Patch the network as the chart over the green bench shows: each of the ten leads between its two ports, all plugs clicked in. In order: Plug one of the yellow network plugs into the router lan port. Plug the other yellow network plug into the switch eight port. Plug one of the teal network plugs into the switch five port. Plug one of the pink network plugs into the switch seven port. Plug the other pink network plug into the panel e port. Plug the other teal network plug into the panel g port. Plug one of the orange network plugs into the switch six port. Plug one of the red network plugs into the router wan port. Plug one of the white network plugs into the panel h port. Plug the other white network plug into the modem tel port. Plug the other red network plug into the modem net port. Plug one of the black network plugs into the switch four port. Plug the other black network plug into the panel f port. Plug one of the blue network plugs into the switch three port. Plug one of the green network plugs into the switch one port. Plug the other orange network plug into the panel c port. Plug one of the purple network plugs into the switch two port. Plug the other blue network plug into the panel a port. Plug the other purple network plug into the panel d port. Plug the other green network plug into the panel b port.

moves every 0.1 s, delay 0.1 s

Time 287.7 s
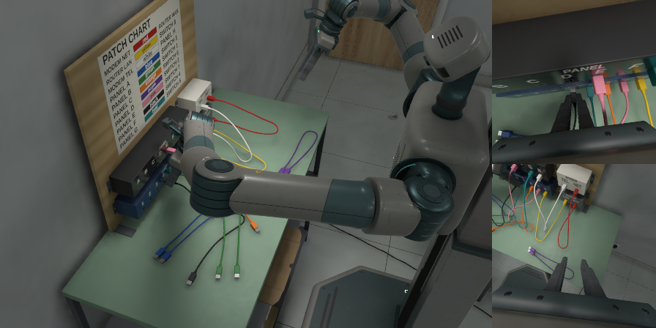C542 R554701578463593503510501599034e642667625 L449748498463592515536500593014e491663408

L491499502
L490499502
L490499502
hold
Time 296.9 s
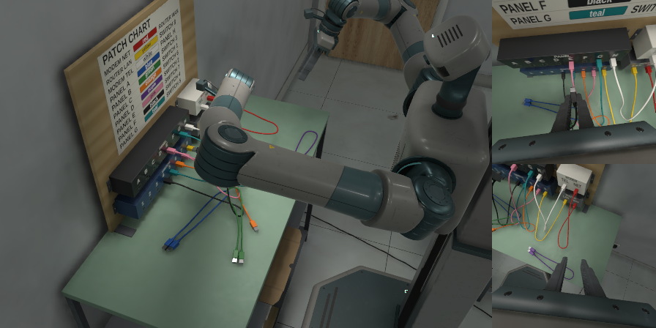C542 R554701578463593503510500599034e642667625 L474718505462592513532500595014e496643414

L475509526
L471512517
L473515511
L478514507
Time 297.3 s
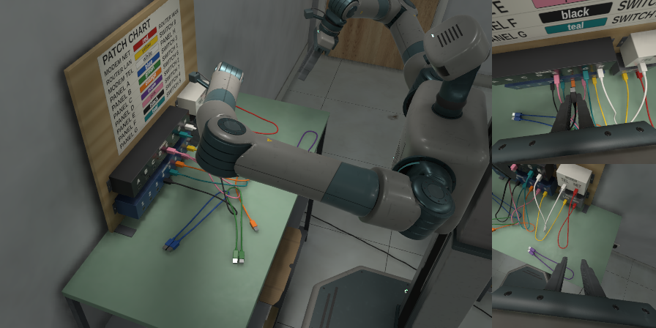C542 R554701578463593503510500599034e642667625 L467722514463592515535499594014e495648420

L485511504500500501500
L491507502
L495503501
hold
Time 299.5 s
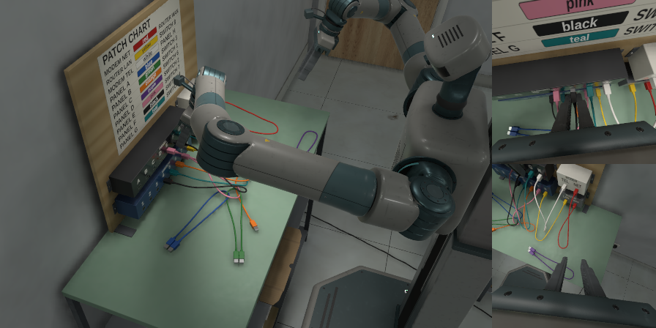C542 R554701578463593503510501599034e642667625 L458726517463592514535500594014e495651424

L492499502
L491499502
L490499503
L489500503
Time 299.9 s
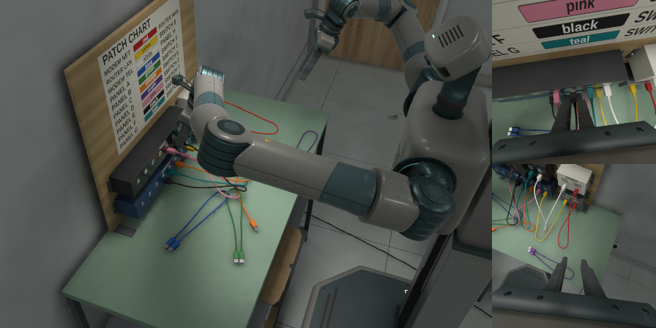C542 R555701578463593503510500599034e642667625 L457726518464592514535500594014e495652425

hold
hold
hold
hold
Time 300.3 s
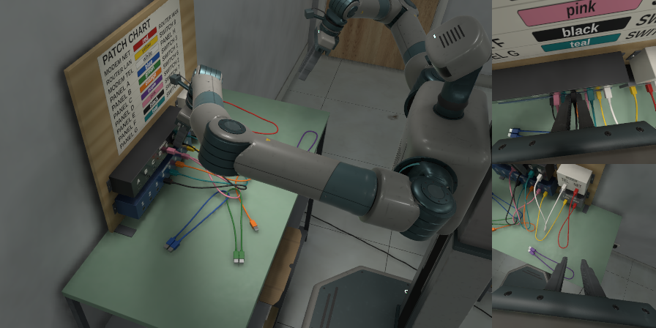C542 R554701578463593503510500599034e642667625 L455726518464592514535500594014e495652426

L497500500
L500500499
L501500499
L502499499501500501510
L502499499501500500509
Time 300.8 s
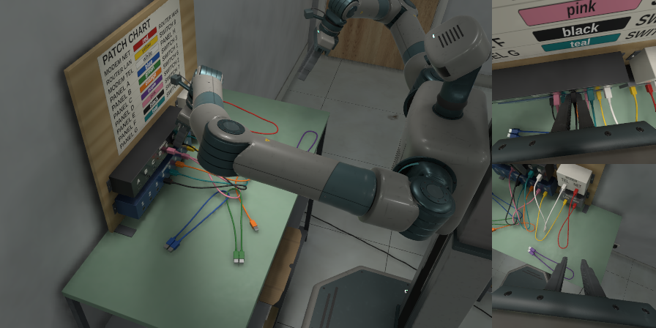C542 R554701578463593503510501599034e642667625 L455726518463592514535500594014e495652425

hold
hold
hold
L503494498
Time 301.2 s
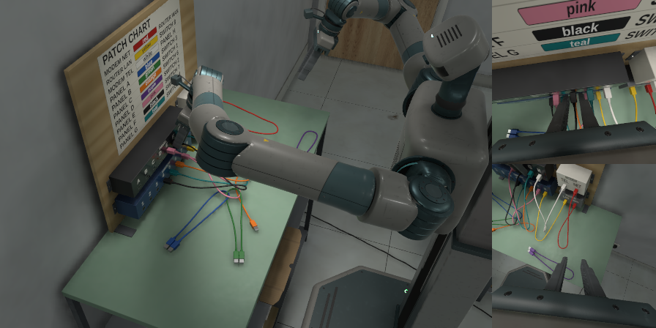C542 R554701579463593503510501599034e642667625 L456726518463592515535499594024e495652425

L505489497
L507484497
L507483496
L506487497
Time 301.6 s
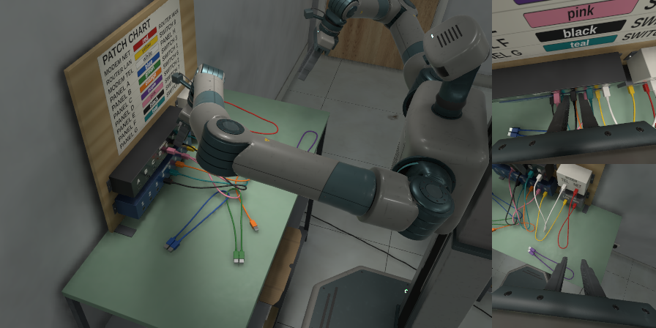C542 R554701578463593503510501599034e642667625 L457723518463592515535499594023e495649424

hold
hold
hold
hold
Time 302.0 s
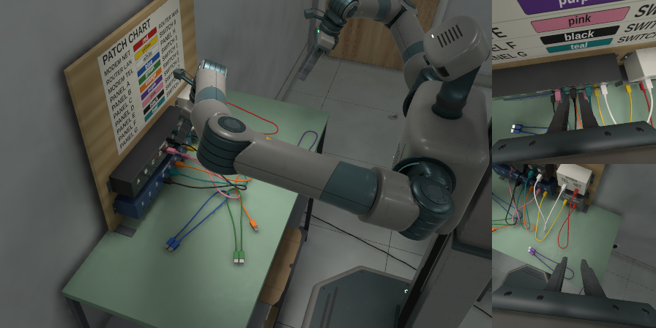C542 R554701578463593503510501599034e642667625 L458720517463592515535499594023e495648423

L502496496500499500500
L503493492500497501500
L503490481500491501500
L503489467500484500504
L501491451500475500500
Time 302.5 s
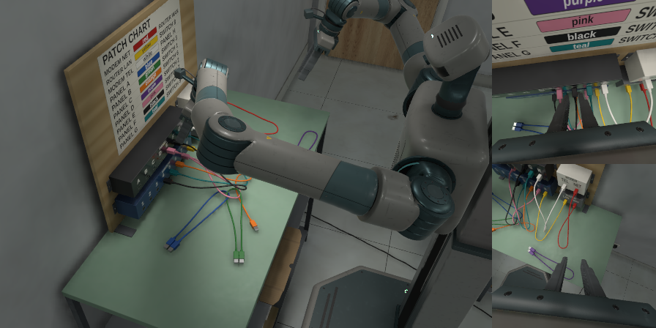C542 R554701578463593503510501599034e642667625 L459719514461591513530499595023e496646420

L499495438500468500500
L498499430500463500500
L497503428500461500504e501493473
L497511430499460500500
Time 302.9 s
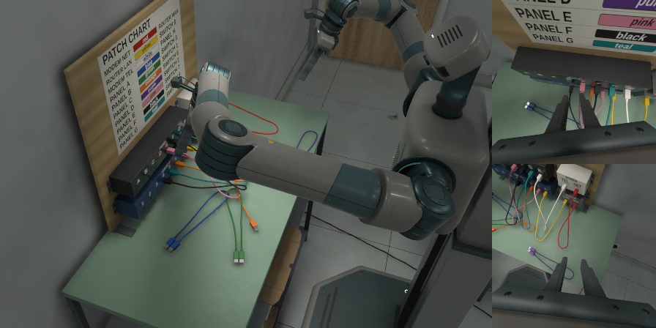C542 R554701578463593503510501599034e642667625 L458717495459591499495499600031e496643410

L497521434499460500500
L498533440499460500500
L498543445499460500504
L498552449499460500500
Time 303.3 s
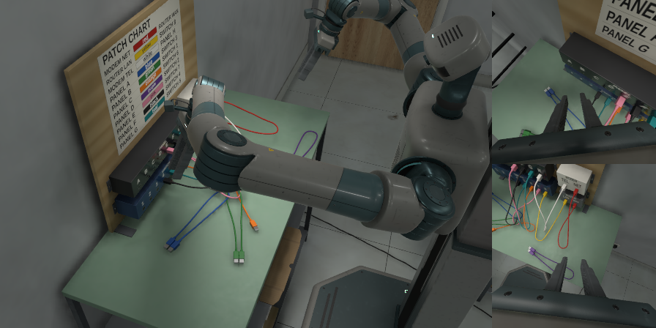C542 R554701578463593503510501599034e642667625 L456725475463591482453499588035e495646405

L498554451499461501500
L498553454499465501500
L499548459499471501500
L500537469500479500500
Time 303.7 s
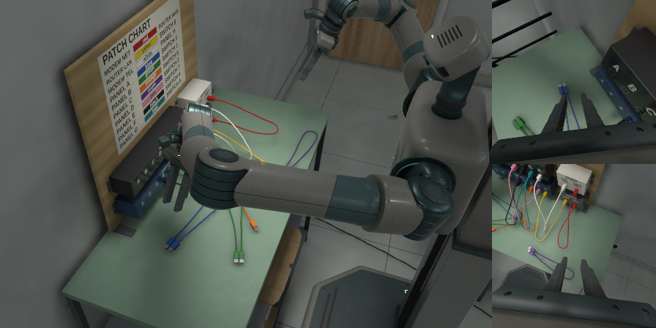C542 R554701578463593503510501599034e642667625 L455742460474591467421499561035e492657402

L500525478500487500500
L500514487
hold
L501502497500499500500
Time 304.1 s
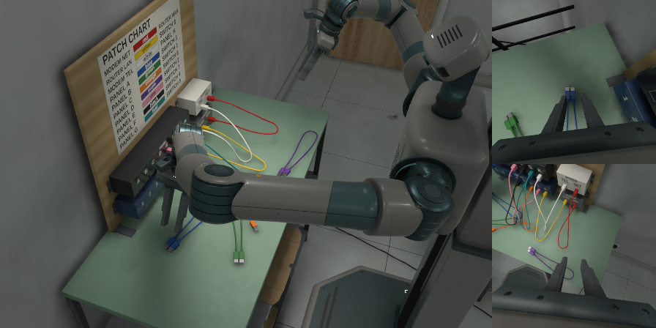C542 R554701578463593503510501599034e642667625 L455750453479591463412500548035e491661400

hold
hold
L504501504504501498497
L507503510509502496488e500503492
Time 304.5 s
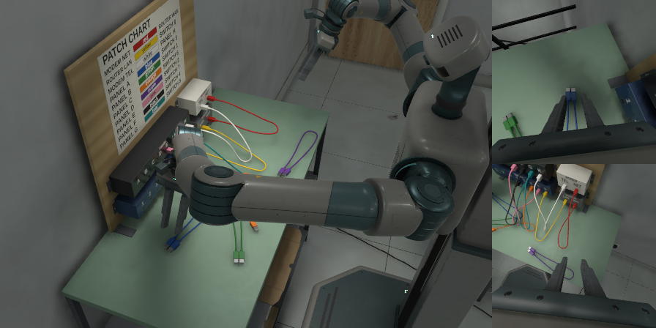C542 R554701578463593503510501599034e642667625 L455751453480591464412500548032e491661400

L512506517516503492500e501506482
L516508523521503489493
L518510525523504487500
L517513524522503487500
